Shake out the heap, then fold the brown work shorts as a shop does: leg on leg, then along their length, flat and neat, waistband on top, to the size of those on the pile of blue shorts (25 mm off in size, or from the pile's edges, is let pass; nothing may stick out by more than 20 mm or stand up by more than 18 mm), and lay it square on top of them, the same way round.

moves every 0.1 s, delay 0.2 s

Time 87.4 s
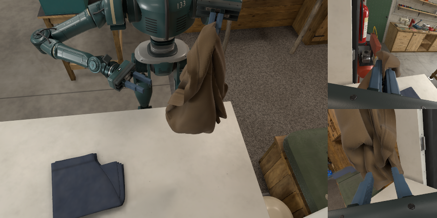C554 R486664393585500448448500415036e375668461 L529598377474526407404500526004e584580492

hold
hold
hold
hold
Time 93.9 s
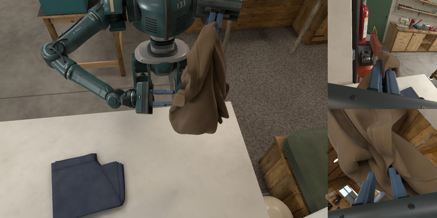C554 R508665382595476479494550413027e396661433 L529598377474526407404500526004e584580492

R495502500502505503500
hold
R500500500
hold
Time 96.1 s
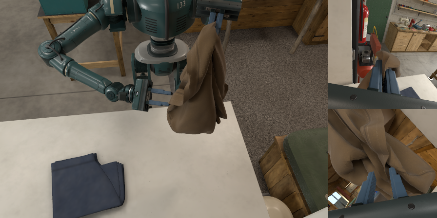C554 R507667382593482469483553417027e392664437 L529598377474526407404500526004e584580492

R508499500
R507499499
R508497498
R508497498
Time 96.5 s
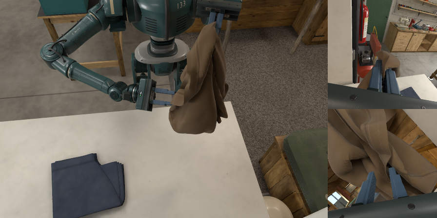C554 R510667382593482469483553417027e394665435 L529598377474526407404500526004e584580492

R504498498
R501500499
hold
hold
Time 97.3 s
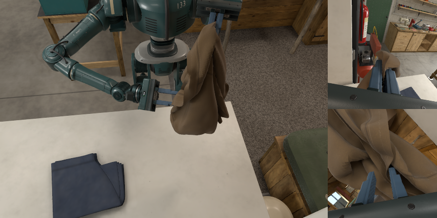C554 R513666381593482469483553417027e396666434 L529598377474526407404500526004e584580492

hold
hold
hold
hold
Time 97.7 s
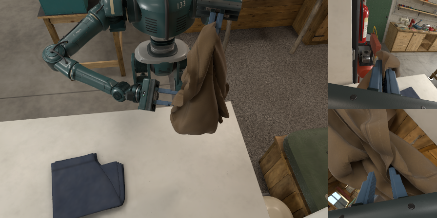C554 R513666381593482469483553417027e396666434 L529598377474526407404500526004e584580492

hold
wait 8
R504499499
R508498497500500500490
R507499497
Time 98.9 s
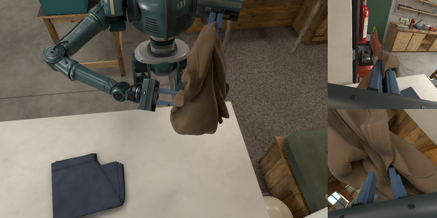C554 R513666381593482469483553417027e396666434 L529598377474526407404500526004e584580492

R503500497500500500487
R501501497
R502501496500500500491
R502501496
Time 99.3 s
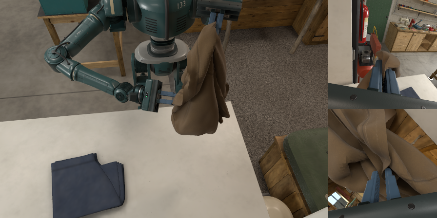C554 R515666380593482469483553417009e398666432 L529598377474526407404500526004e584580492

R501501497
hold
R500500500
hold
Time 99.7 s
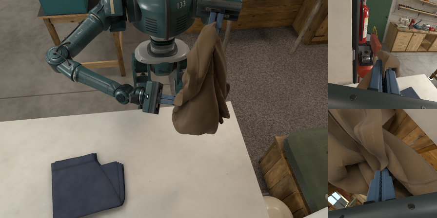C554 R516666378593482469483553417002e399666431 L529598377474526407404500526004e584580492

hold
R500500500
hold
hold
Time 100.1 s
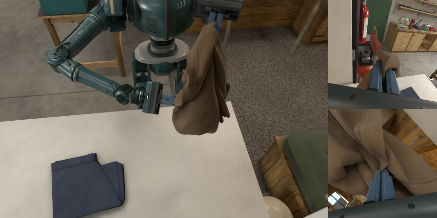C554 R516666378593482469483553417002e399666431 L529598377474526407404500526004e584580492

hold
hold
hold
hold
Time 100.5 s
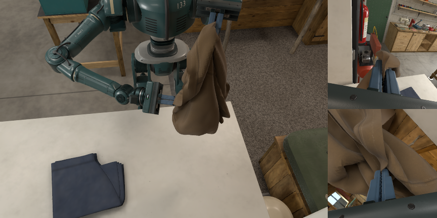C554 R516666378593482469483553417002e399666431 L529598377474526407404500526004e584580492

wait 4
R497499496499504505500 L500500500500502500500
R493498492499508510500 L500500500500505500500e515507494
R492497491500510512500 L500500501499506500500e520510491
R492496492499510512500 L500501501499506500500
R491496493499509513500e499519506 L500502501500506500500e518511492
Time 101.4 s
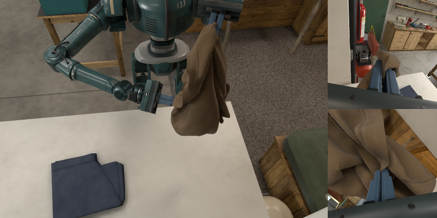C554 R514665376592490462471550418002e398666432 L529598377470526408405500531004e587582490

R489496493500509512500e501510503 L500501501500505500500
R489494493500509512500 L501501501500505500500e517513491
R489493494501507512500 L501502502500506500500e520515489
R490492494502506512500 L502502501500506500500
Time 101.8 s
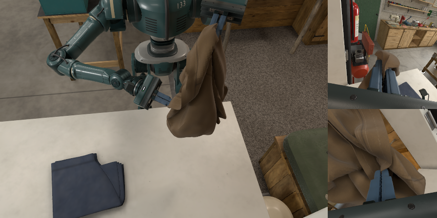C554 R509664372586507449451542424002e397673435 L529599378463526411408500538004e595586487

R490492495502506512500 L501502501500506500500e515514491
R488492496501506512500 L501502501500506500500
R488491497502506512500 L502502501500505500500e515516491
R488490498503505512500 L502502502500505500500
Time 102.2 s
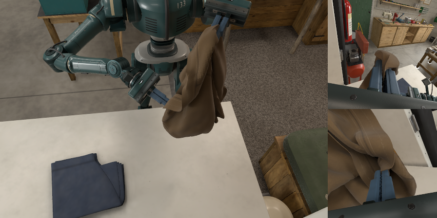C554 R504660370578523441437534430002e397667433 L530600378455526415411500547004e602592483

R489490499503503511500 L503502502500506500500
R489490499503502510500 L502502501500506501500
R489489498504501510500 L502503501500506501500
R488487499504501511500 L503503502500506500500
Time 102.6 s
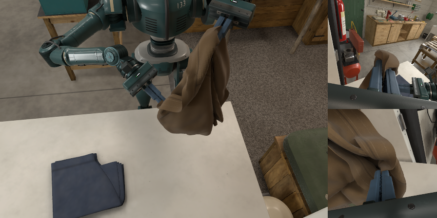C554 R499655369569538438428525435002e396659432 L532601379448526419416500554004e608599479

R488486500504502511500 L504503502500506500500
R487483501505500512500 L504503502500507500500
R485480502507497513500 L505504502499508500500
R485477504507496513500 L505505502500508500500
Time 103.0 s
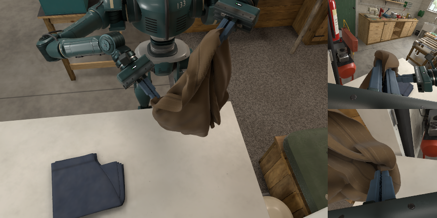C554 R494650368560553440423517438002e398651431 L533602379441526424421500561004e613605476

R487477506507496513500 L505505502500508500500
R489478506507495511500 L505504503500507500500
R491479506506493508500 L505504503500506501500
R492481506505493507500 L504504502500506501500
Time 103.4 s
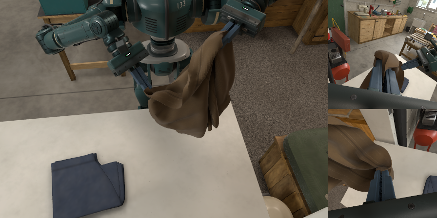C554 R487639371551572452425509434002e403638428 L536605380432526432429500571004e618615473

R493481506505493507500 L504504502500506500500
R494482506505493507500 L504503502500506500500
R494482507505493507500 L505503502500505500500
R494482507504491506500 L505503502500505500500
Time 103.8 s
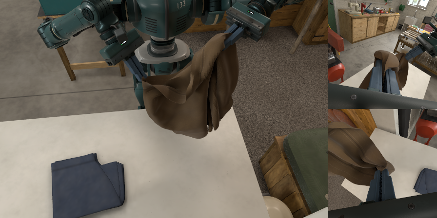C554 R484631373548580463431508428002e407633427 L538607381427526437435500576004e619619471

R494481508504490505500 L505503503499506500500
R493481508505489505500 L505504502500506500500
R494481508505489506500 L505505502500505501500
R495481508505489505500e516478504 L505505502500505501500
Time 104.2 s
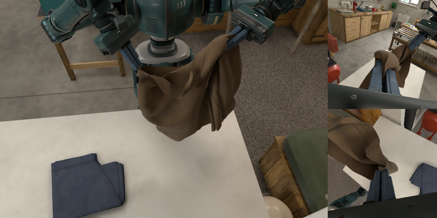C554 R481622377545587478443509418002e415624426 L540608382421526444442500582004e621625470

R495483508504490505500e513476507 L505504502500505500500
R496489505502494503500 L503501502500504500500
L501500501
hold
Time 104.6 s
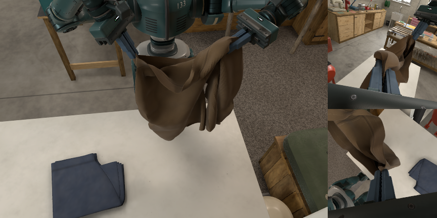C554 R479616380541590489454510412002e420617428 L542610382418526449448500585004e622627469

hold
hold
hold
hold
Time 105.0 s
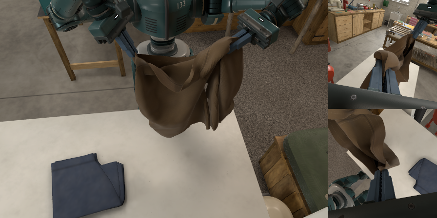C554 R479615380541591490454511412002e421616428 L542610382417526450448500586004e622628469

R500500500500499500500
hold
hold
hold
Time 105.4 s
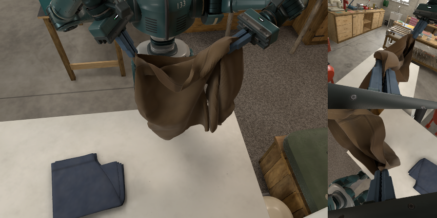C554 R479616380541591490455511411002e421616428 L542610382417526450448500586004e622628469

hold
hold
hold
hold
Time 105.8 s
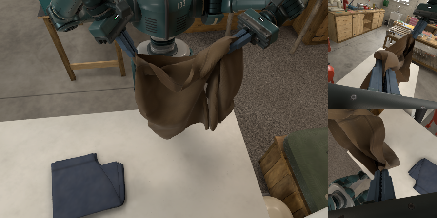C554 R479616380541591490455511411002e421616428 L542610382417526450448500586004e622628469

hold
hold
hold
hold
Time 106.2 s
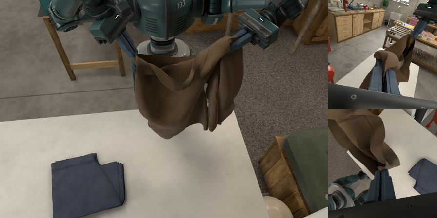C554 R479616380541591490455511411002e421616428 L542610382417526450448500586004e622628469

hold
hold
hold
hold
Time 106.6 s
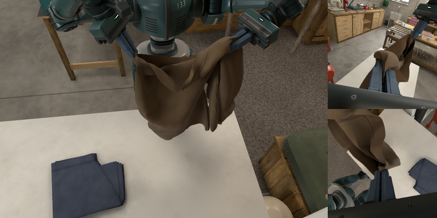C554 R479616380541591490455511411002e421616428 L542610382417526450448500586004e622628469

hold
hold
hold
hold
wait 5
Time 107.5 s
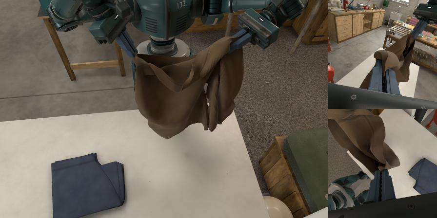C554 R479616380541591490455511411002e421616428 L542610382417526450448500586004e622628469

hold
hold
hold
R507494500497501497500 L495512500500501500500
R514490500494501494500 L491524499499503501500
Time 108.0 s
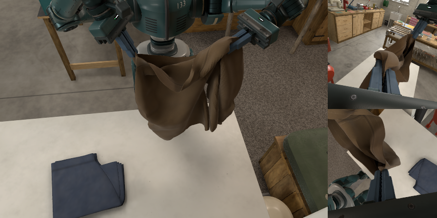C554 R479616380541591490455511411002e421616428 L542610382417526450448500586004e622628469

R517488500492501493500 L489529499499504502500
R517488499492501493500 L489527499499504502500
R516488500492501493500 L489527499499504502500
R516488500492501493500 L489527499499504502500e500512495
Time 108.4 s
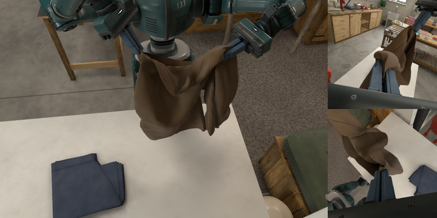C554 R485612380548586481454506411002e420616428 L538620382415524453452500588004e623634467

R516488499492501493500 L490527499499503502500
R516488499492501492500 L489527500499503501500
R516487500492502492500 L489528500500504501500
R515487500493502493500 L489527499499504502500
